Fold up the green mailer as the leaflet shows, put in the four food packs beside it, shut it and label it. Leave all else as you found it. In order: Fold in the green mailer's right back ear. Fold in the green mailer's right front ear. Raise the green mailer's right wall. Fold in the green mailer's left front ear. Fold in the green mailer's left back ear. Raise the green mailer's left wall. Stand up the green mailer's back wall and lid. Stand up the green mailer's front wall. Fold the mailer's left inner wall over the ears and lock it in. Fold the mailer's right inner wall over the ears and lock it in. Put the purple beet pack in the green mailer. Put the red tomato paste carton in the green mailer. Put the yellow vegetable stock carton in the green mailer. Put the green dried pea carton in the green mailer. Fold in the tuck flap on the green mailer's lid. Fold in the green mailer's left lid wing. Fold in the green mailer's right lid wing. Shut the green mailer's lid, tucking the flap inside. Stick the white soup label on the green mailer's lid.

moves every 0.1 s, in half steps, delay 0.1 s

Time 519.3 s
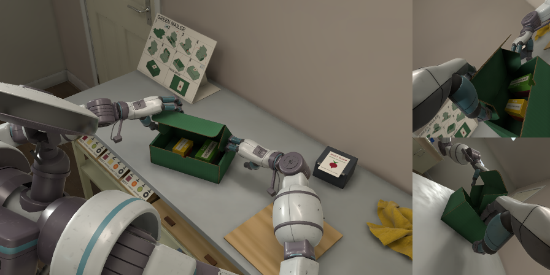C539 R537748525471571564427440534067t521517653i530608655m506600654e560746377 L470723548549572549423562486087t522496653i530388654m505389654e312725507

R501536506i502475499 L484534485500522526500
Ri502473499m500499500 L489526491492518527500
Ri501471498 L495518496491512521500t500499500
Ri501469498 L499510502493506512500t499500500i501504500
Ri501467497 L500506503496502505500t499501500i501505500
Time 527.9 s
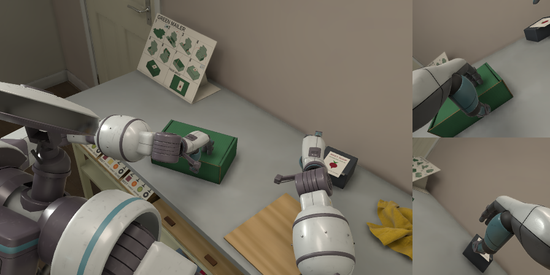C539 R594723499525577559523436574062t522517653i530599655m505600654e569725337 L502744517514595526454530416066t521485653i530400655m506397655e378719526

R552552480518542497500e423626520 Lm500511500
R537576486524530489500e408624509 Lm500511499
R518580494525518484500e400618507 L500516500495500503500
R506568499521508483500 Lm500511499
R499542502512502489500 Lm500511499
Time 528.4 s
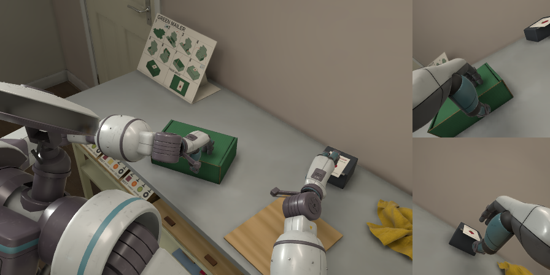C539 R605737495545564563538423551062t522517653i530599655m505600654e549755340 L502744518514595527454530416065t521485653i530400655m505398655e378719526

hold
R500504503501500498500
hold
hold
Lm501511499
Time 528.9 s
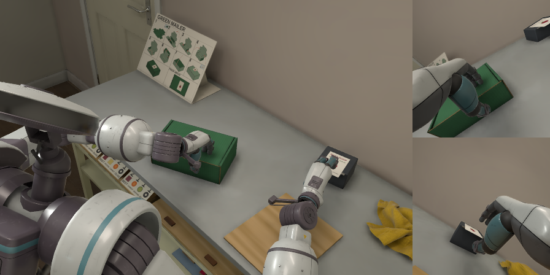C539 R605740496547560565535420548062t522517653i530599655m505600654e540763341 L502744518514595527454530416065t521485653i530400655m506398654e378719526

hold
Lm501512499
R500502503
hold
Lm500512499
hold
Rt500502500i500499500 Lm500511499
R505510509t500505500i500496500m500496500 L498498499t500497500i500504500m500507500
R512522520t500508500i500493500m500493500 L498472499t500493500i500507500m500508500
R520526529t500510500i500490500m500490500 L490448515493512505500t500490500i500510500m500507500e479462517
R527540534498500503500t500511500i500489500m500489500 L480436538493532509500t500489500i500505500m500505500e436440526
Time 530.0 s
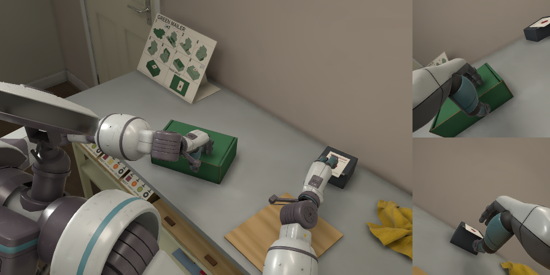C539 R606741498547559565534419548054t522521653i530595655m505596654e540764344 L502741517513596525454529416057t522482654i530404655m506405654e378718527

R528544538t500509500i500494500m500490500 L471448559492548514500t500496500i500505500m500505500e399436524
R502506497500500500500t500502500i500494500m500495500 L521530486502484497500t500497500i500504500m500504500e532526489
Rt500503500m500497500 Li500502500m500501500e575552480
R512508497t500502499i500496499 Lt500496499i500503499m500501499
Rt500503499i500497499m500498499 Lt500496499i500503500m500501500
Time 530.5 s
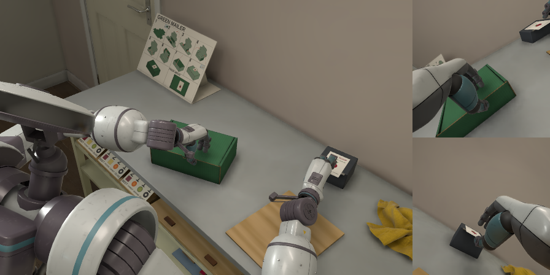C539 R608740500549558565533419547031t522532653i529583655m505584655e541764346 L500739518513596523449526418040t522473654i530412655m506412654e376716528

Rt500502499
R503498502500500500500e509490495 Li500501500
Rt500501500e519480489 Lt500498500i500501500m500501500
Re523476487 Lm500501500
Re516482490
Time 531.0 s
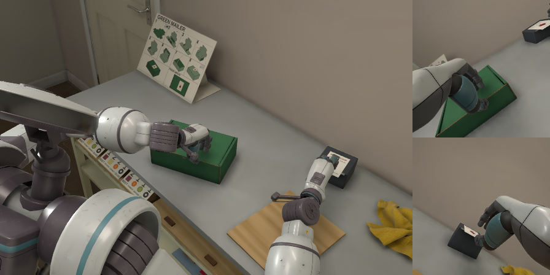C539 R609740500548558565534419547025t522535652i529580654m505582654e543762345 L501738519513596524450527418034t522469653i530415654m506413654e376715528

R497498500 Lt500499500
hold
hold
hold
R500500500t499498501i500502501m500500501e509490495 Lt499503500i500498500m500499500
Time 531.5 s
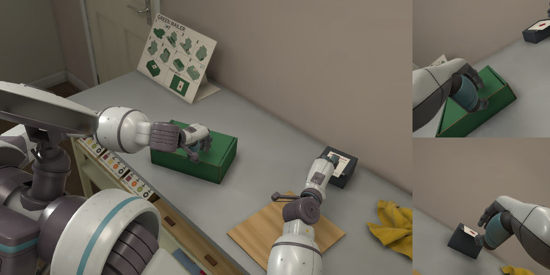C539 R609740500548558566533419547025t522535652i529580654m505582654e545760344 L501738519513596524450527418032t522467653i530416655m506414654e376715528

Re524472486
Re536458480 Li500498500
Re540450478
Re541446481
R499500502e539444483
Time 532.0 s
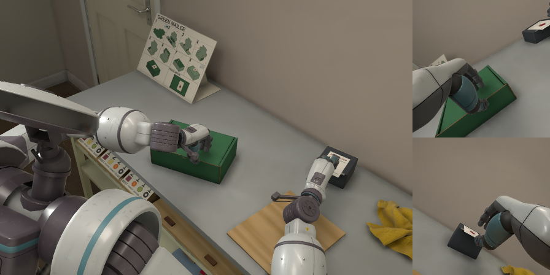C539 R609740500549558565533418547028t521533653i529582655m505582655e551752340 L501738519513596524450527418037t521470653i530413655m506413654e377715528

Re541442484
Re540440486
Re540438488
Re531450494
hold
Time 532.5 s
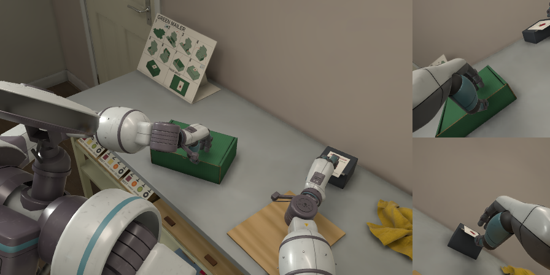C539 R609739500549558566533418547028t521533653i529582655m505582655e562737337 L501738519513596524450527418037t521470653i530413655m506413654e377715528

hold
hold
hold
R503522505499500502500 L498478503500504500500
R507542513496498505500 L491458511499510502500
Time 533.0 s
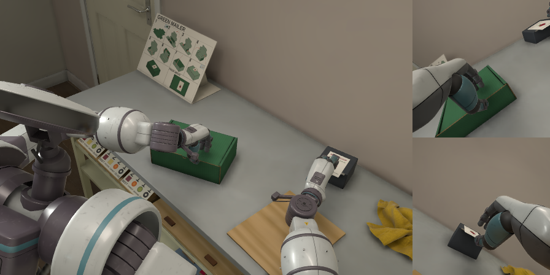C539 R609740500549558565533419547028t521533653i529582655m505582655e563734336 L501738519513596524450527418037t521470653i530413655m506413654e377715528

R513538526 L479456532497528508500
R521518532e503512535 L466466552493546512500e404448518
R521508535 L454474563492556514500e388444513
R519502531 L452480567492558514500e394450505
R512502517 L456484565492558514500e410454500
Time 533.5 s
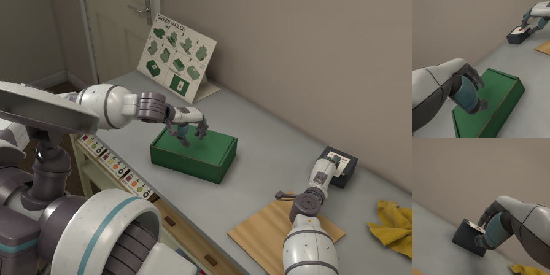C539 R613747507547560565535420549028t521533653i529582655m505582655e563738343 L493728529510598516422518440037t521470653i530413655m506413654e360704531

L457484563490558513500
L456484565490558513500
R500500500 L456484568492558514500
L458484566492558514500
L460486563490556513500
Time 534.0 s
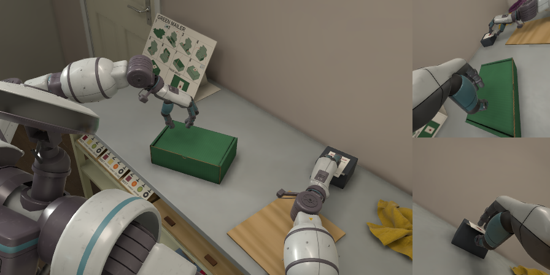C539 R614747509547560565535420549028t521533653i529582655m505582655e563738346 L481724546502600506401503488037t521470653i530413655m506413654e344694531

L466488555491550511500
L474490543495540509500
L484494523498522506500
L495498506499508504500
hold
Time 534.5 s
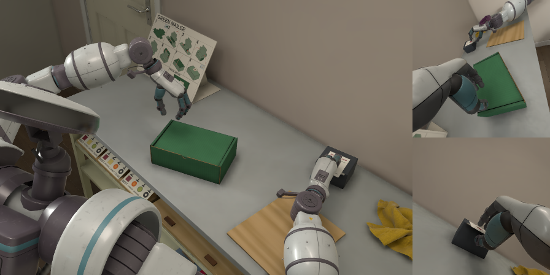C539 R614747509547560565535420549028t521533653i529582655m505582655e563738346 L473722556496600501403496522037t521470653i530413655m506413654e347692532

hold
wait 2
L499500502
L496498499
R500500497 L494496498
hold
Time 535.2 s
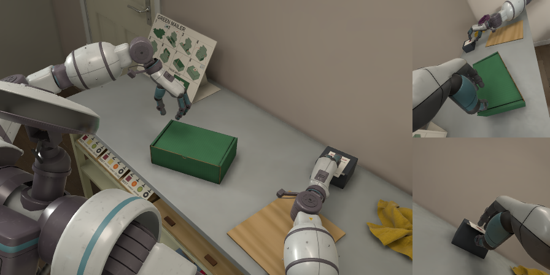C539 R614747509547560565535420549028t521533653i529582655m505582655e563738346 L473721556495600501403495522037t521470653i530413655m506413654e348691532

hold
hold
Rt500502500i500497500m500499500
Rt500505500i500494500m500495500
Rt500506500i500493500
Rt500505500i500493500m500495500
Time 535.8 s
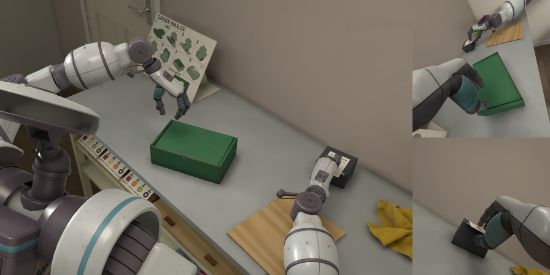C539 R614747508547560565535420549024t521535653i529579655m505580655e563738346 L472721556495600501403495522037t521470653i530413655m506413654e347691532

Rt500505500i500493500m500495500
Rt500505500i500493499m500495500
Rt500505500i500492499m500494500
Rt500505500i500498500m500494500
Rt500505500m500494500
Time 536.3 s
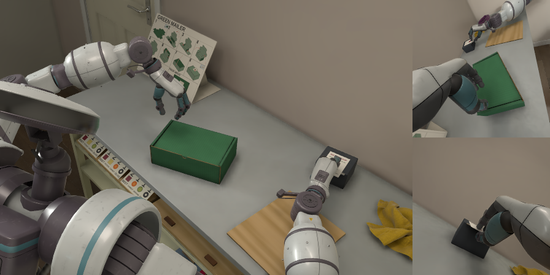C539 R614747508547560565535420549007t521543654i529570655m505572655e563738346 L472721556495600501403495522037t521470653i530413655m506413654e347691532

Rt500503499i500496499m501498499
Rt501507498i500492498m501496498
R502504501
Rt500506498
hold
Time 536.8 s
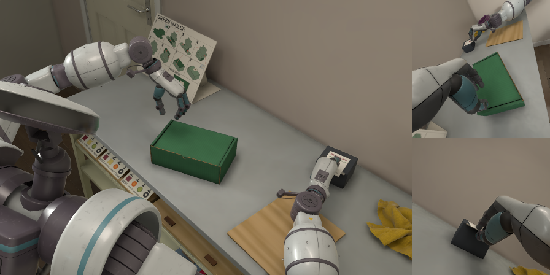C539 R614746508547560565534420549004t522545654i530569656m506571656e563738346 L472721556495600501403495522037t521470653i530413655m506413654e347691532

R500504500499500502500
Ri500493497
Rt500506498m500496498
Rt500507498i500492497
R498496499t501508498i499491497
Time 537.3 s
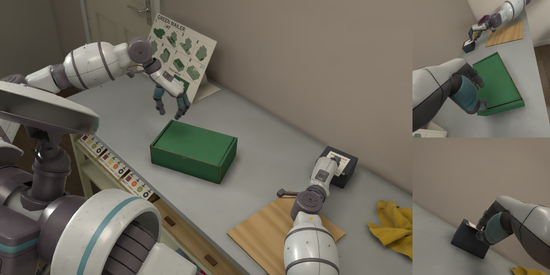C539 R614746508547560565535420549003t522546653i530569655m506570655e563738346 L472721556495600501403495522037t521470653i530413655m506413654e347691532

R498486499m500495498
R495476496499500502500t501508497i499489496
R493468492t501508497i500488496m500495498
R487456487t501509497
R487446484t501509497m500496498
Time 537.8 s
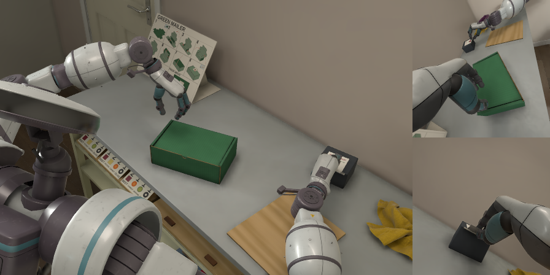C539 R614742508547560565535420549000t522550652i530565654m506568654e565735345 L472721556495600501403495522037t521470653i530413655m506413654e347691532

R487438482t501511497e523448477
R485430480t501512496i499490496m501495498e524438476
R468420482t501513496e523438477
R449410487502498501500t501514495i499488495e521442483
R422432504503496500500e512474502
